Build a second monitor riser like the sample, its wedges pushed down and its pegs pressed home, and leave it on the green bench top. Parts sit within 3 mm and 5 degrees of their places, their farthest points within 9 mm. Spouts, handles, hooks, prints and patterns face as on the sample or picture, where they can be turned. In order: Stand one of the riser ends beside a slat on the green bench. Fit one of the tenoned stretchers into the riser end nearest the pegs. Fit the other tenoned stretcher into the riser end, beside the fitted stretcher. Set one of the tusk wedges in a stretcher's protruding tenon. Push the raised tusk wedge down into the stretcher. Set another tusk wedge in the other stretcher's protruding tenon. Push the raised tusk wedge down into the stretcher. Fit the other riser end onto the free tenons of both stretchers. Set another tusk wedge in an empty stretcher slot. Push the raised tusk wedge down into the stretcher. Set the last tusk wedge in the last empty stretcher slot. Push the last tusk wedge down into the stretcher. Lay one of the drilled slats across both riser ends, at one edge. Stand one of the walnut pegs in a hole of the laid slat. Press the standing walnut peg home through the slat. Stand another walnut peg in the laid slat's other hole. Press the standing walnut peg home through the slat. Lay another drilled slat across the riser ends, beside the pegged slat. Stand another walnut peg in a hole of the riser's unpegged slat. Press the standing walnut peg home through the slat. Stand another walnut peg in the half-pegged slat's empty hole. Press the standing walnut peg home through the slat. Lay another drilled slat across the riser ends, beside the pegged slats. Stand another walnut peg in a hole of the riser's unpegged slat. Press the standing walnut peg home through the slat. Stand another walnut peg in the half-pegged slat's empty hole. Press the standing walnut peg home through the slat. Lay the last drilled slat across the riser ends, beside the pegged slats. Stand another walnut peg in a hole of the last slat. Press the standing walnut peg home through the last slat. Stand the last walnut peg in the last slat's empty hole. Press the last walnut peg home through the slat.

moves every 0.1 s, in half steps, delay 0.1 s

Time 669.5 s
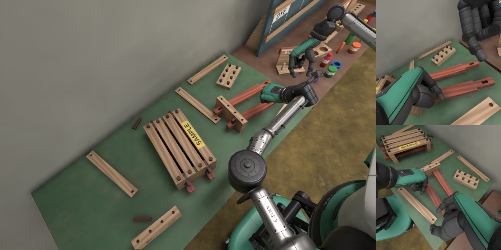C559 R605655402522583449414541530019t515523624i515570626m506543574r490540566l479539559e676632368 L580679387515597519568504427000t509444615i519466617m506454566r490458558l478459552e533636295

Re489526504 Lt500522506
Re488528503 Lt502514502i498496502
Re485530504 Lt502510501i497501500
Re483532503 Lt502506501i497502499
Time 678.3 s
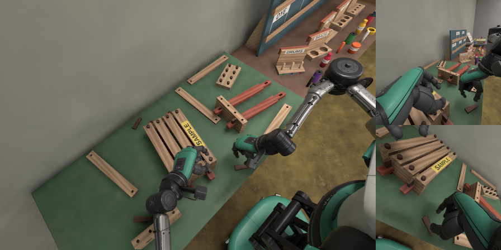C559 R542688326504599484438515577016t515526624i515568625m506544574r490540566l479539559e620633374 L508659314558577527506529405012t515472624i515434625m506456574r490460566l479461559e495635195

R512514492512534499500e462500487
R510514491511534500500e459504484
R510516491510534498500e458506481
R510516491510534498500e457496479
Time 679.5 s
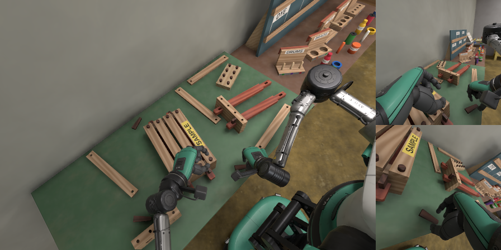C559 R547696323501600500487500599016t515525624i515569625m506544574r490540566l479539559e599630364 L508659314558577527506529405012t515472624i515434625m506456574r490460566l479461559e495635195

hold
R500502500
hold
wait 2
R498516505e497490497
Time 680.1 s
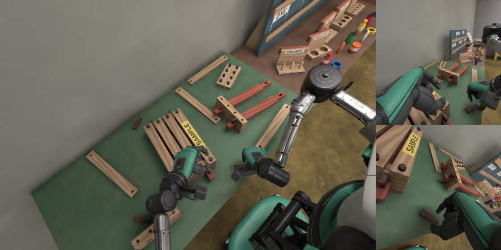C559 R547696323501600500487500599016t515525624i515569625m506544574r490540566l479539559e599630364 L508659314558577527506529405012t515472624i515434625m506456574r490460566l479461559e495635195

R497534512e495484496
R497540512e495496496
R499536506t500504500i500499500
R501526503t500506500i500497500
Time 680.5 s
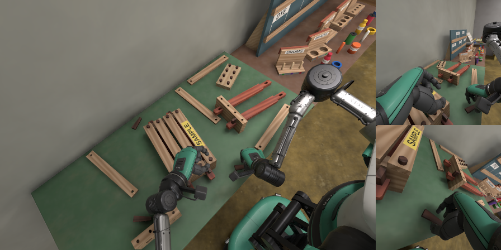C559 R547703325501600500487500599016t515525624i515569625m506544574r490540566l479539559e599629364 L508659314558577527506529405012t515472624i515434625m506456574r490460566l479461559e495635195

R502514501
Rt500505500i500496500
Rt500504500i500496500
Rt500504500
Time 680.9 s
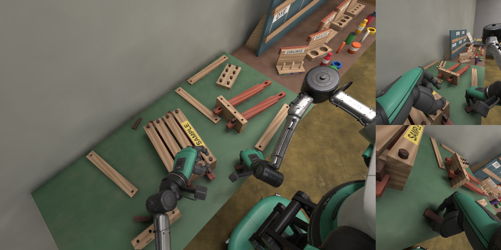C559 R547705325501600500487500599009t516531624i515567625m506543574r490540566l479539559e598630363 L508659314558577527506529405012t515472624i515434625m506456574r490460566l479461559e495635195

R500502500t499504500i500496500
Rt499504500i500495500
R500502500500500500500t500502499i500498499
Rt501506498i501494498m500500498r500500498l500501499
Ri501493498m500500497r500500497l501500497
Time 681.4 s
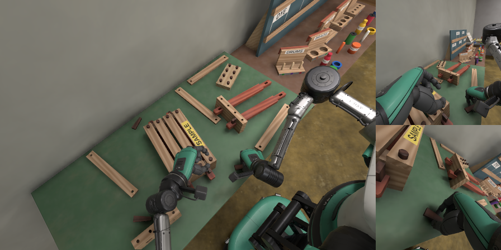C559 R547705325500600501487500599005t515534625i515564625m506543574r490540566l479539559e598630363 L508659314558577527506529405012t515472624i515434625m506456574r490460566l479461559e495635195

Rt501507498l501500497
Rm500500497r500500497l501500497
R500498500m500500497r500500497l500500498 L496498498
R496482505i501493498m500500497l500500498 L484490493504506502500
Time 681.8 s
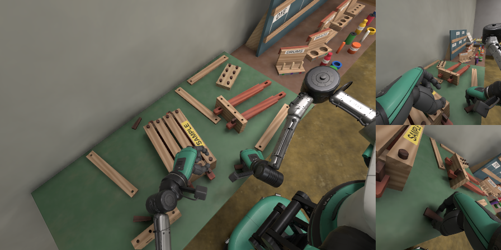C559 R547705325500600501487500599004t515535624i515564625m506544571r490540562l479539556e598630363 L508659314558577527506529405012t515472624i515434625m506456574r490460566l479461559e495635195

R485462515m500500497r500500497l500500498 L467480485507514503500
R467456534 L451470478509522504500
R452454544499498502500m500500497r500501498l500501498e516470509 L442464472511526505500
R450444533490492509500e525468513 L448472474513526506500
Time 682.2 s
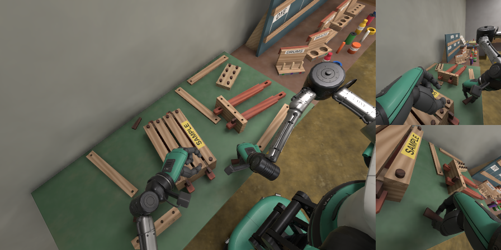C559 R542698330501600500487500599004t515535624i515563625m506544568r491540559l479539554e600627364 L500654310559577524494535406012t515472624i515434625m506456574r490460566l479461559e494635196

R457432514483484514500e536470518 L461488480511524505500
R464428497478480519500m500501498r499501499l500501499e541478521 L490510493505516502500
R471428487476480520500 L514524504502508501500
R472432483476478520500 L515520505
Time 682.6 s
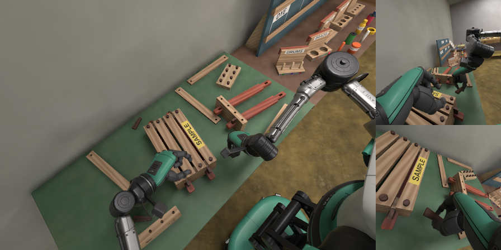C559 R533686332492599489477509597004t515535624i515563625m506544565r490541558l479540553e607621368 L494653306560577521480540411012t515472624i515434625m506456574r490460566l479461559e492637201

R472434483476478520500
R472444483475480522500
R472452483475480522500
R470462484476478520500e527514512 L502500501
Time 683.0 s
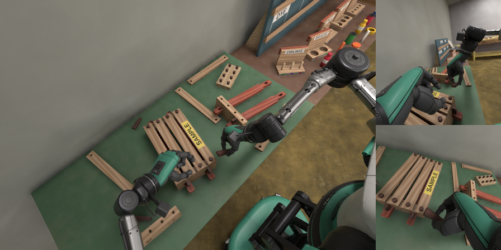C559 R526670327480592466457523587004t515535624i515563625m506545564r490541557l478541552e615621372 L496655307560577520479540411012t515472624i515434625m506456574r490460566l479461559e492637201

R470470484474478519500e521514507
R471478482474478519500
R471484482475480522500
R472492485475480522500
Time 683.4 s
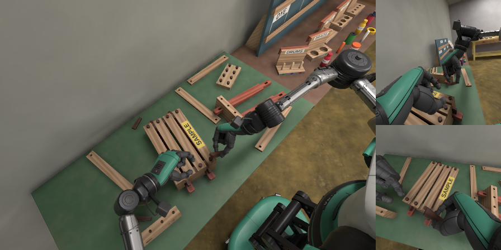C559 R519664323475580446440531574004t515535624i515563625m506545564r490541557l478541552e620624373 L496655307560577520479540411012t515472624i515434625m506456574r490460566l479461559e492637201

R470496484474480519500
R470502484474480519500
R469504482475480522500
R469510482476480520500
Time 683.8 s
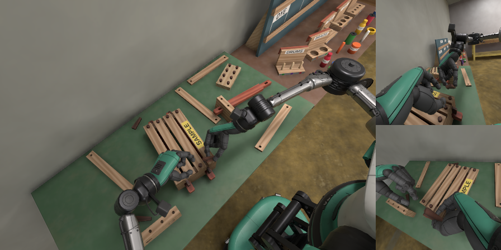C559 R512663318474564428425533557004t515535624i515563625m506545564r490541557l478541552e621633374 L496655307560577520479540411012t515472624i515434625m506456574r490460566l479461559e492637201

R469512482476480520500
R471516482476480520500
R473514486479482517500
R485510493487490510500
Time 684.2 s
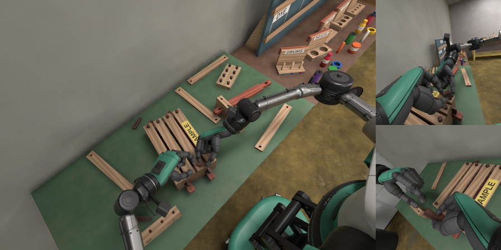C559 R505665314478547414413530538004t515535624i515563625m506545564r490541557l478541552e619644372 L496655307560577520479540411012t515472624i515434625m506456574r490460566l479461559e492637201

hold
R501498498
R501498498
L501502498
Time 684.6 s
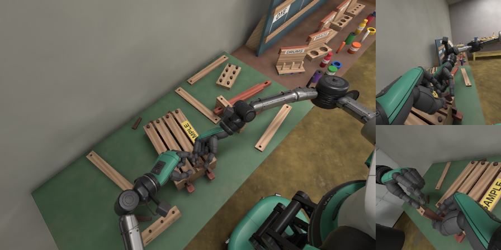C559 R504665313479543412411529535004t515535624i515563625m506545564r490541557l478541552e618649371 L496655307560577520479540411012t515472624i515434625m506456574r490460566l479461559e492637201

L508512501501496498500
L515522505502494496500
L519528506
L521526507501498498500t500499500i500501500
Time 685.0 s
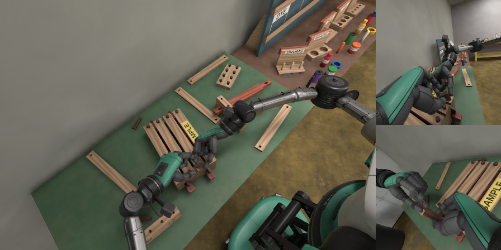C559 R504665313479543412411529535004t515535624i515563625m506545564r490541557l478541552e618649371 L498659308561576523482541411012t515472624i515434625m506456574r490460566l479461559e493637199

L515518505t500496500i500503500
L508508501
L502502501i500504500
Lt500497500i500504500
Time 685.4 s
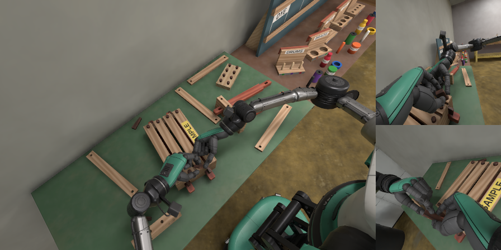C559 R504665313479543412411529535004t515535624i515563625m506545564r490541557l478541552e618648371 L501662309561576523482541411007t515469624i515436625m506456574r490460566l479461559e493638199

Lt500497500i500504500
Li500504500
Lt500497500i500504500
Lt500497500i500504500
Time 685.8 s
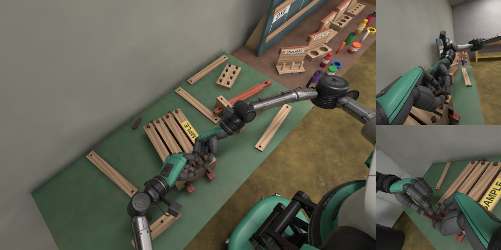C559 R504665313479543412411529535004t515535624i515563625m506545564r490541557l478541552e618648371 L501662309561576523482541411002t515466624i516441625m506456574r490460566l479461559e493638199

Lt500497500i501505500
Lt500499500i500502499
Lt500496499i501506498m500500499r500500499l500500499
Lt501491497i502509496m500500497r500500497l501500497
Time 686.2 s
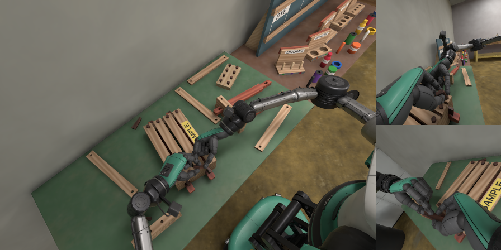C559 R504665313479543412411529535004t515535624i515563625m506545564r490541557l478541552e618648371 L501662309561576523482541411000t515465624i516443626m506456574r490460566l479461559e493638199

Lt501489496i502510496
Lt501489496i502511496m500500497r500500497l501499497
Lm500500497r500500497l501499497
Rt501506499i501495499r500501500 Lt501491497i501510497m500500497
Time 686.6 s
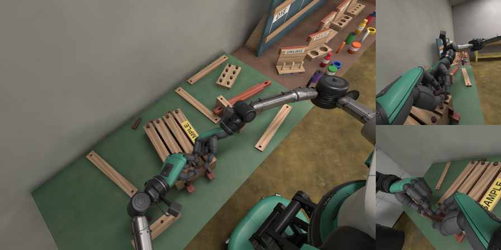C559 R504665313479543412411529535004t516535624i515563625m506545564r490541557l478541552e618648371 L501662309561576523482541411000t515463624i517444625m506456571r490460562l479461556e493638199

Rt500502499i500498499 Lt501493498i501509497m500500497r500500497l500500498
Rt500499500i500501500r500499500 Li501507498m500500497l500500498
Ri500501500r500499500 L500500500498500499500t501494499m500500497r499499497
R501498503t500498500i500502500 Lt501495499i501506498m500500497l500499499
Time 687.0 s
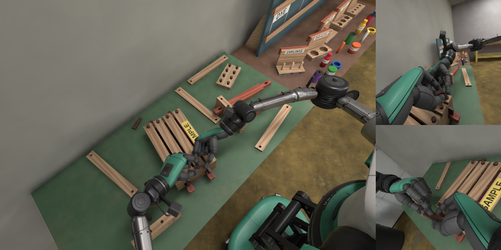C559 R504665313479543412411529535005t515534624i515564625m506545564r490542558l478541552e618648371 L501662309561576523482542411000t515464624i516444625m506456567r491460559l479460554e493638199

Rt500498500i500502500
Rt500495500i500504500m500500501 L501500498i501505498r500499500
R504492515t500490500i500507500m500499505r500500503l500500503 L499506488499498502500m500500501
R511482538t500491500i500505500m500500506r500499504l500499503 L496514479499496502500r500499501l500500501
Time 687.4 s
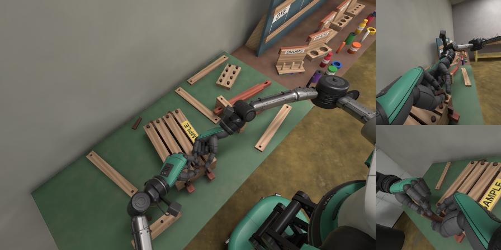C559 R504665314480543412411529535011t515530624i515568625m506545565r490541558l478541552e618648371 L501662308561576523483541410000t515464624i516444625m506456565r490459558l479459552e493638199

R531478558505502502500t500493500m500500506e541484516 L507512510494490504500t501495499
R553478568514506504500m500500505l501498503 L522502558488480508500
R569482570522508505500m500500502r500500502l501499503 L532496591483474510500i500504499m500500501r500500501
R577488567526510505500m500500502r500500502l501499503 L536494601483472510500e476492564
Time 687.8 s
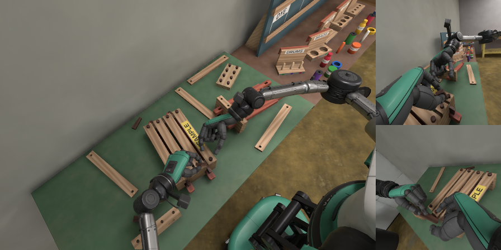C559 R512661327476548416412524540021t515522624i515572625m506544572r490540562l479539556e627645374 L503664314556580524491534406000t515464624i517444625m506456566r490458559l478459553e493638199

R581492563527510503500r500500502 L537494604484470511500e475484574
R582492561527510503500r500500502l500500502 L535494603486470511500e478478584
R580492560528510506500m500499501r500500502 L535498603484470512500
R580492562528510506500r500500502 L535502603484470512500
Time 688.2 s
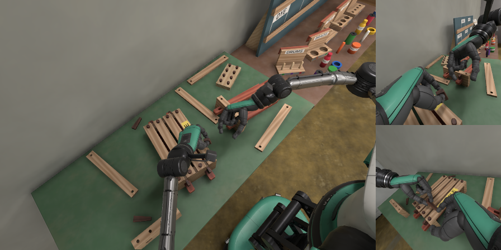C559 R530660341467563430415512551021t515522624i515572625m506544573r490540564l479539559e648640376 L510664337545586523509522403000t515464624i516443626m507456567r490458559l478459553e488636215

R580492562526510505500 L534506605484470512500
R580492562526510505500 L532510604484468511500
R580492560526510505500 L533514602484468512500e521468619
R580492560526510505500 L533518602484470512500e535470623
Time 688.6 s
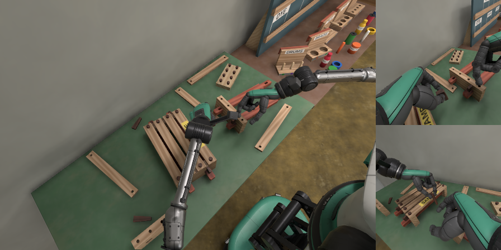C559 R545659354460573445419499558021t515522624i515572625m506543574r490540566l479539559e669636371 L516666356534592521526512404000t515464624i516443626m507456567r490458559l478459553e488630239

R580494560529510504500 L533520602484470512500e549474625
R580496562529510504500 L533524602484470512500
R578494561526512505500 L532526595486472511500
R578494561526512505500 L530530586487476510500
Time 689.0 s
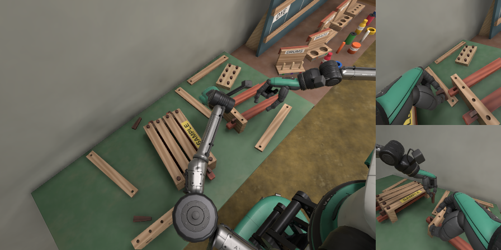C559 R564658370452582468425481563021t515522624i515572625m506543574r490540566l479539559e688630360 L524672380522597514547502412000t515464624i516443626m507456567r490458559l478459553e498625266

R568494550523508504500e553482440 L522538558492484507500
R553496539518506504500e536492453 L516544529498492505500e535512535
R530496522510504502500 L505534509499496502500
L501510503
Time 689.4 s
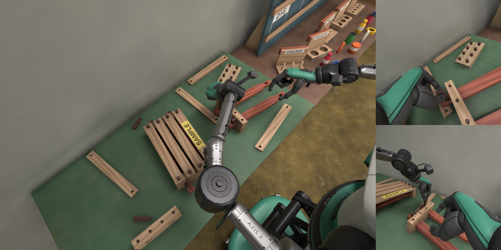C559 R578657381447583484430468564021t515522624i515572625m506543574r490540566l479539559e700627347 L528680391516598510555500417000t515464624i516443626m507456567r490458559l478459553e511627282

R500502500
R498502499500500500500
R500500500
Lt500495498i501506498l501500501
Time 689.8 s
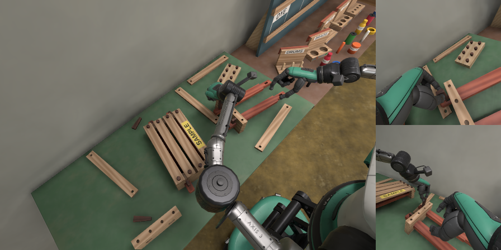C559 R578657381447584484430468564021t515522624i515572625m506543574r490540566l479539559e701626345 L528681391516598510556500417000t515464624i516443626m507456567r490458559l478459553e512627282

L502502501t501491497i502510497r500500499l501500500
L504508502501498498500t501489496i502511496m500500498r500500498l500499499
L504512502i502511496m500500497l500499498
L500512500498498499500i501511496r500499498
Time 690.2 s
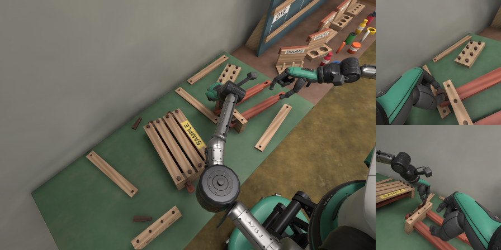C559 R578656381447584485430468564021t515522624i515572625m506543574r490540566l479539559e701626345 L529682391517598511556499417000t515463624i517444625m507456566r490458558l478459553e512627283

L498510499m500499498r500499498l500500499
L501510498500500500500l500500499
L501508498
hold
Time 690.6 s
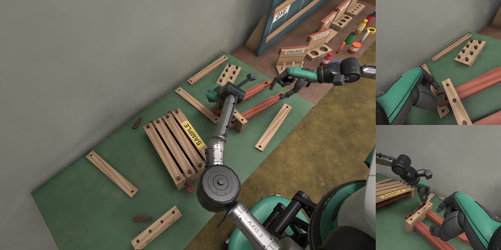C559 R578656381447584485430468564021t515522624i515572625m506543574r490540566l479539559e701626345 L529684391517598510557499418000t515463624i516444625m507455563r490457556l478459551e512628283

hold
hold
L500502500
Lt502483494i503517494
L498504499t502477491i504522490
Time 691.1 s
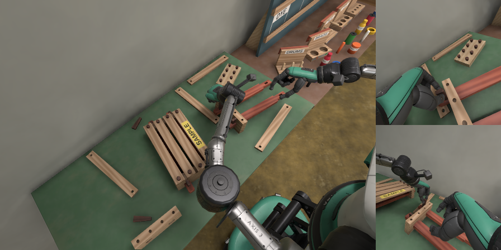C559 R578656381447584484430468564021t515522624i515572625m506543574r490540566l479539559e701626345 L528684391517598510557499418000t515463624i516444625m507455563r490457556l478458551e512629283

L498508499
L499510497t503477490i504523489
L501510498t502482493i502517493
L500506500t501494498i500506498
